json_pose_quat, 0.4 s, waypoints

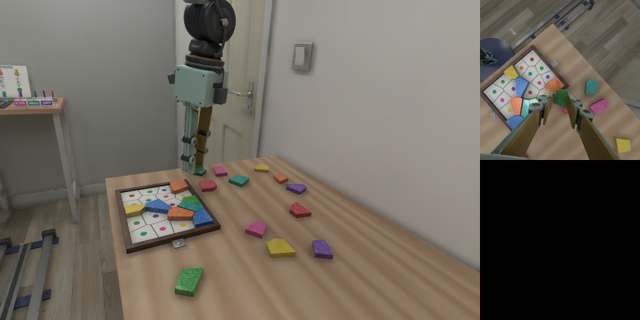R 686 342 89, -7 9 -99, 76 65 1, 38. Camera 470 -277 356, 47 81 -37, 88 -48 7
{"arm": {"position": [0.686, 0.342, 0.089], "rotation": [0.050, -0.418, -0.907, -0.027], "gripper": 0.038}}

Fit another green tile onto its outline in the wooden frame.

{"arm": {"position": [0.621, 0.352, 0.089], "rotation": [0.059, -0.209, -0.976, -0.014], "gripper": 0.035}}
